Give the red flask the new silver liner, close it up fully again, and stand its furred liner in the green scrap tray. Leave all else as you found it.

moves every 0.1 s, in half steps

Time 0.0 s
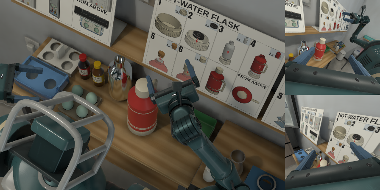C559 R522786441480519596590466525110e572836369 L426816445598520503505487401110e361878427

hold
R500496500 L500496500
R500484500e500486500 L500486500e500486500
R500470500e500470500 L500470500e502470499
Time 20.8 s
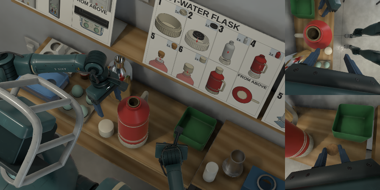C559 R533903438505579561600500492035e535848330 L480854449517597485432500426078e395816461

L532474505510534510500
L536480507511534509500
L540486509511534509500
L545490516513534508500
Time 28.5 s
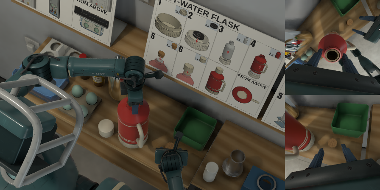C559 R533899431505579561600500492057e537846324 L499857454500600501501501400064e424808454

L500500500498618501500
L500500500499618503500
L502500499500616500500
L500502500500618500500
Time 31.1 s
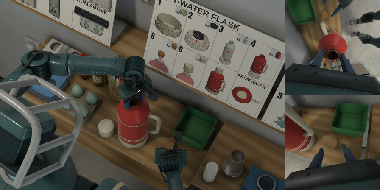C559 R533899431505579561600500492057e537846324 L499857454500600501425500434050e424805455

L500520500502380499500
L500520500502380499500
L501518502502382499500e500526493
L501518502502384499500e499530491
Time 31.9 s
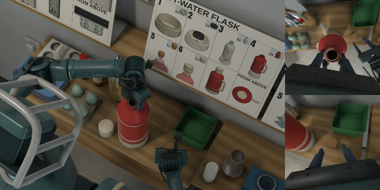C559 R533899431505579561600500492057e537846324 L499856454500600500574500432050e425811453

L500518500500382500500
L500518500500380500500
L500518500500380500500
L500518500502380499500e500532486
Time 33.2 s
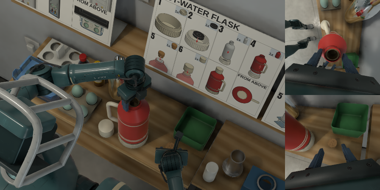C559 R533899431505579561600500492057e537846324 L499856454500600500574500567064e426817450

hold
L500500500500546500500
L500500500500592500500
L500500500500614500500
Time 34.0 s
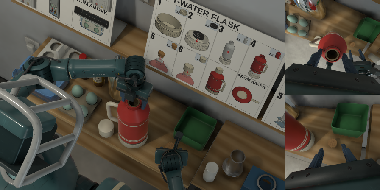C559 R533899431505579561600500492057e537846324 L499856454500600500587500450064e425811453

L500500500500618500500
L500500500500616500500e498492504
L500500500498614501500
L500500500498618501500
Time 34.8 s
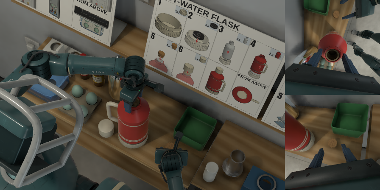C559 R533899431505579561600500492057e537846324 L499856454500600501442501418064e424805455

L500500500498616501500
L500500500498618501500
L500500500498616501500
L500500500500618500500
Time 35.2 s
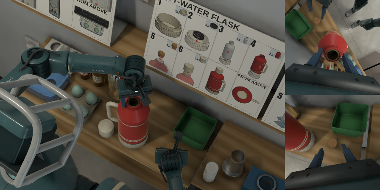C559 R533899431505579561600500492057e537846324 L499856454500600500401500488064e424802456

L500500500500618500500e498498501
L498500501500618500500
L500500500498608501500
L500500500498570501500
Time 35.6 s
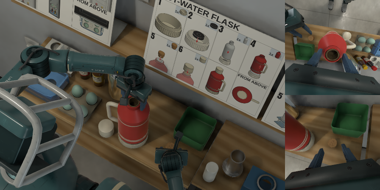C559 R533899431505579561600500492057e537846324 L499856454500600500422500562064e424801456

L500500500500530500500
L500500500
L500500500500500500474
hold
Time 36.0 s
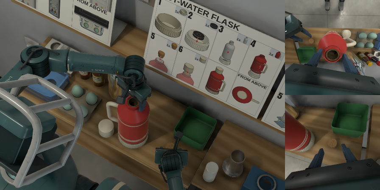C559 R533899431505579561600500492057e537846324 L499856454500600500426500567059e424801456

hold
hold
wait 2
L500502500
L500510500
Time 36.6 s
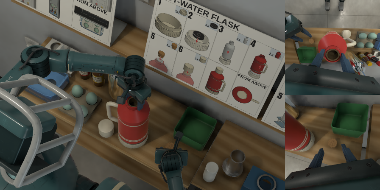C559 R533899431505579561600500492057e537846324 L499856454500600500426500567050e424801456

L500518500500492500500
L500520500500452500500
L500520500500410500500
L498520501500386500500
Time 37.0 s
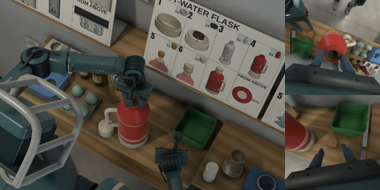C559 R533899431505579561600500492057e537846324 L499856454500600500405500531050e424802456

L498520501500382500500
L500520500500384500500
L500520500500382500500
L500520500502380499500e497526495
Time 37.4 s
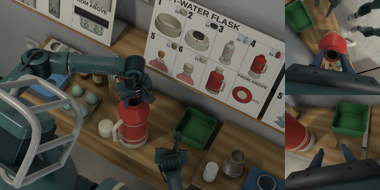C559 R533899431505579561600500492057e537846324 L499856454500600500408500460050e424803456

L500518500502380499500
L500518500502382499500
L501518502501384497500
L500518500501382497500
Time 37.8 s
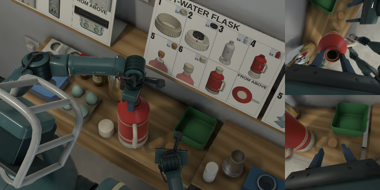C559 R533899431505579561600500492057e537846324 L499856454500600500479500402050e425806455

L500518500502380499500
L501518502500382500500
L500518500500384500500
L500518500502384499500e499530491
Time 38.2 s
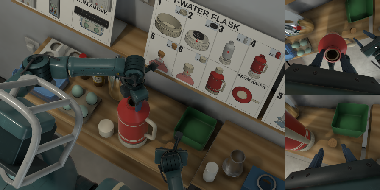C559 R533899431505579561600500492057e537846324 L499856454500600500558500419050e425808454

L500518500502382499500
L500518500500380500500
L500518500500382500500
L500518500500380500500
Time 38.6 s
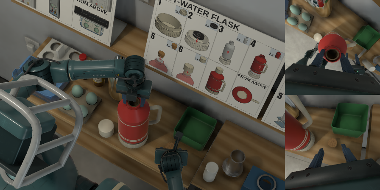C559 R533899431505579561600500492057e537846324 L499856454500600501599500489050e425812453

L500516500500388500514
L500508500500428500500
L500500500500472500500
L500490500
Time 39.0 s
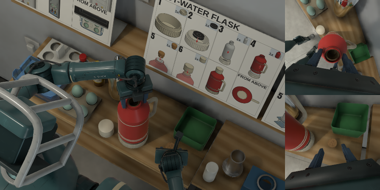C559 R533899432505579561600500492057e537846324 L499856454500600501595500531064e425815452

hold
hold
hold
hold
hold
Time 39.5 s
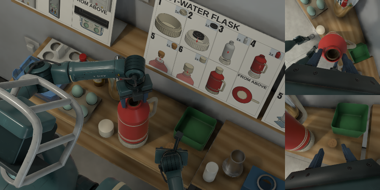C559 R533899431505579561600500492057e537846324 L499855454500600501595500531064e425814452

L500500500500546500500
L501500502498592501500
L501500502498616501500
L500500500500616500500
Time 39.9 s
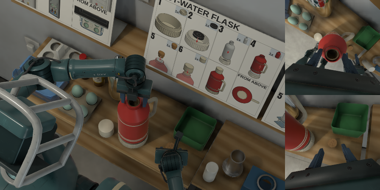C559 R533899431505579561600500492057e537846324 L499855454500600500595500469064e425811453

L500500500500616500500e496490505
L500500500498616501500
L500502500498616501500
L498500501500618500500
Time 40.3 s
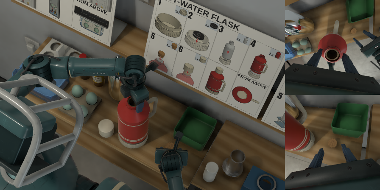C559 R533899431505579561600500492057e537846324 L499855454500600500551500414064e425809454

L498500501500618500500
L500500500498616501500
L502500499498616501500
L502500499498618501500
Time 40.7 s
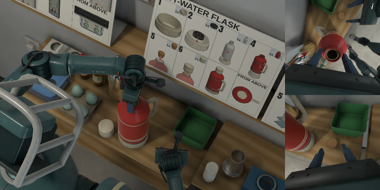C559 R533899431505579561600500492057e537846324 L499855454500600500460500408064e424805455

L500500500500618500500e499494503
L501500502500616500500
L498500501498618501500
L498500501498616501500
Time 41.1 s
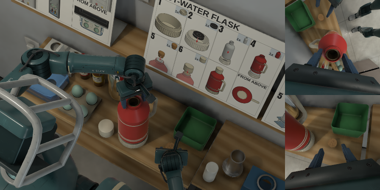C559 R533899431505579561600500492057e537846324 L499855454500600500405500469064e424803456

L500500500498618501500
L500500500500616500500
L500500500500616500500
L500500500500616500500
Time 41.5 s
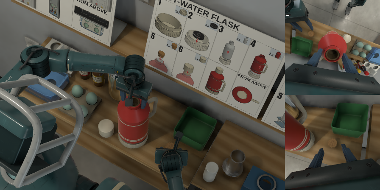C559 R533899431505579561600500492057e537846324 L499855454500600500413500549064e424801456

L500500500499616503500
L500500500499610503500
L500500500500570500500
L500500500500528500500
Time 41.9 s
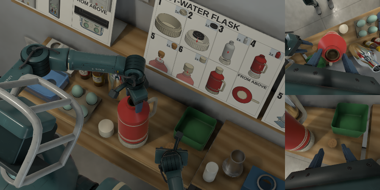C559 R533899431505579561600500492057e537846324 L499855454500600501458500591064e424799457

hold
L500500500500500500474
hold
L500500500
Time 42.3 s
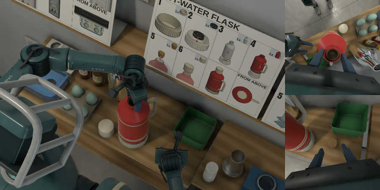C559 R533899431505579561600500492057e537846324 L499855454500600501459499591055e424799457

hold
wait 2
L500502500
L500510500
L500518500500492500500
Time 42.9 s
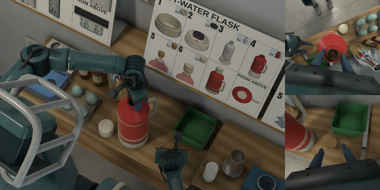C559 R533899431505579561600500492057e537846324 L499855454500600501459499591050e424799457

L500520500500452500500e498520497
L498520501499410498500
L498520501499388498500
L500520500500384500500
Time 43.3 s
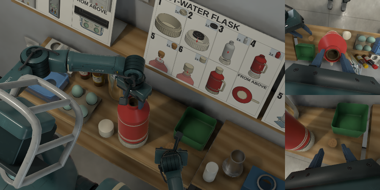C559 R533899431505579561600500492057e537846324 L499855454501600501419500559050e424801456

L500518500500382500500
L498518501500382500500
L500518500499380498500
L500518500499382498500
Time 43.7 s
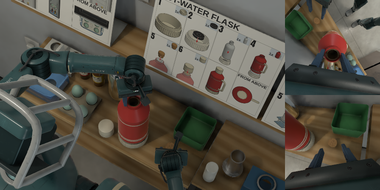C559 R533899431505579561600500492057e537846324 L499855454500600501405500469050e424803456

L500518500499380498500e497526495
L500518500500382500500
L500518500500382500500
L500518500502382499500
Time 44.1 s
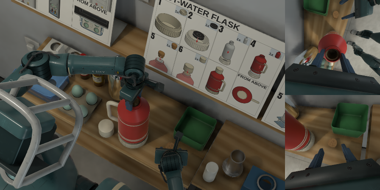C559 R533899431505579561600500492057e537846324 L499855454500600500459500409049e424805455

L500518500502382499500
L500518500500382500500
L500518500500380500500
L500518500500382500500
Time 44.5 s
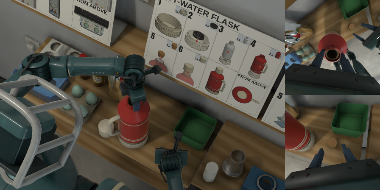C559 R533899431505579561600500492057e537846324 L499855454501600500541500409049e424808454

L500518500500382500500e500528490
L500518500500382500500e502530489
L500518500500382500500
L500516500500390500515
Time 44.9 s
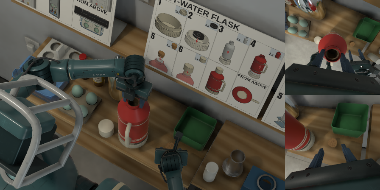C559 R533899431505579561600500492057e537846324 L499855454500600501591500459049e425812453

L500508500500428500500
L500500500
L500490500500494500500
L500492500
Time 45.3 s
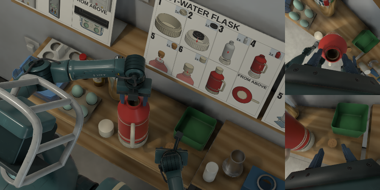C559 R533899431505579561600500492057e537846324 L499855454500600501600500490064e425813452

hold
hold
hold
hold
L500502500500546500500
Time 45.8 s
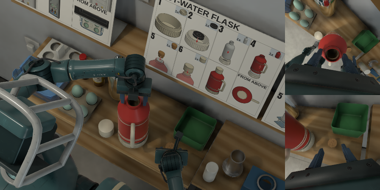C559 R533899431505579561600500492057e537846324 L499854454500600501600500490064e425812452

L500502500500592500500
L500500500498614501500
L500498500498616501500
L500500500498616501500
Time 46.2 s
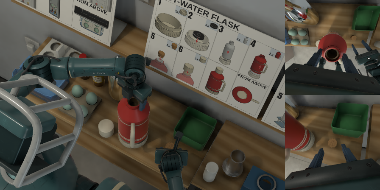C559 R533899431505579561600500492057e537846324 L499855454500600500568500426064e425809454

L498500501500614500500
L498500501500616500500e498494504
L500500500498616501500
L502500499498616501500
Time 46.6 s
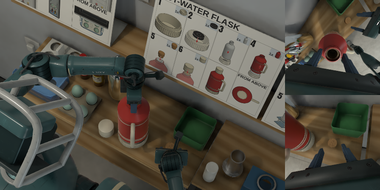C559 R533899431505579561600500492057e537846324 L499855454500600500491500400064e424807455

L501500502500614500500
L500502500500614500500
L500500500498616501500
L500500500498614501500
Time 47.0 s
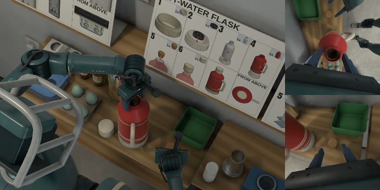C559 R533899431505579561600500492057e537846324 L499855454500600501421500439064e424804456

L500500500498614501500
L500500500500616500500
L500498500500616500500
L500500500498616501500
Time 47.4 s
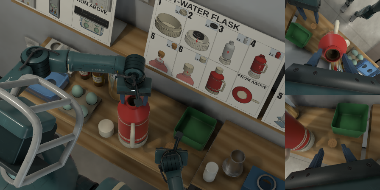C559 R533899431505579561600500492057e537846324 L499855454501600501401500517064e424801456

L498500501499614503500e500498500
L500500500500614500500
L500500500500608500500
L500500500500570500500
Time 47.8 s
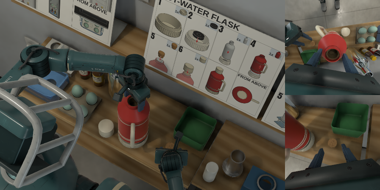C559 R533899431505579561600500492057e537846324 L499855454501600500437500577064e424800457

hold
hold
L501500502500500500473
hold
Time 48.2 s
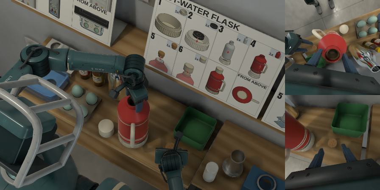C559 R533899431505579561600500492057e537846324 L499855454501600500455500589059e424800457

L500500500
hold
L498502501
L498510501
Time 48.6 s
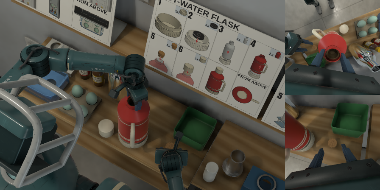C559 R533899431505579561600500492057e537846324 L499855454501600500455500589050e424800457

L498518501500492500500
L500520500500452500500
L498520501500410500500
L498520501500388500500
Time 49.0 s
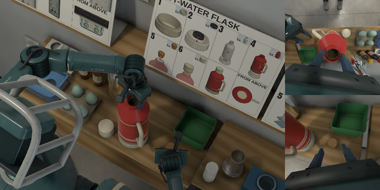C559 R533899431505579561600500492057e537846324 L499855454501600501423500563050e424800456

L498520501500384500500
L500520500500382500500
L500520500499382498500
L500520500499382498500e495526496
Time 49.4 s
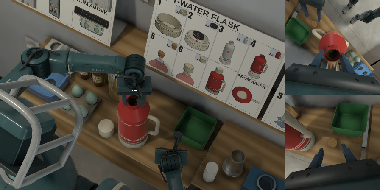C559 R533899431505579561600500492057e537846324 L499854454500600501401500485050e424802456

L500518500499380498500
L500518500500380500500
L500518500502382499500
L500518500502384499500
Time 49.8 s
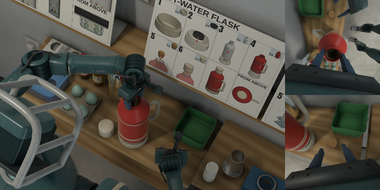C559 R533899431505579561600500492057e537846324 L499854454500600500445500416050e425805455

L500518500502382499500
L500518500502382499500
L500518500502380499500e497530492
L501518502502380499500
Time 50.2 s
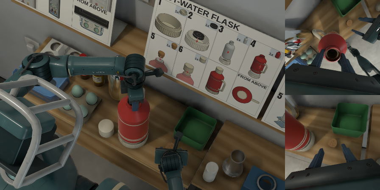C559 R533899431505579561600500492057e537846324 L499854454500600500525500403050e425807455

L500518500502380499500
L499518503502380499500
L498516501500388500500
L500504500500426500500
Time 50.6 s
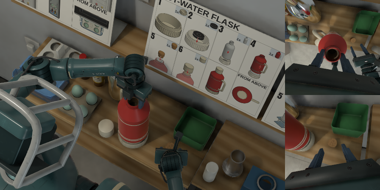C559 R533899431505579561600500492057e537846324 L499854454501600500582500443050e425811453

L500488500
L500466500500494500500
L500450500
L500462500e503470508
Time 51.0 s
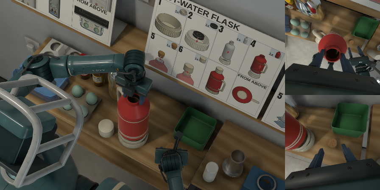C559 R533899431505579561600500492057e537846324 L499848454501600500589500454050e425809454

L500480500e503472508
hold
L500498500
hold
hold
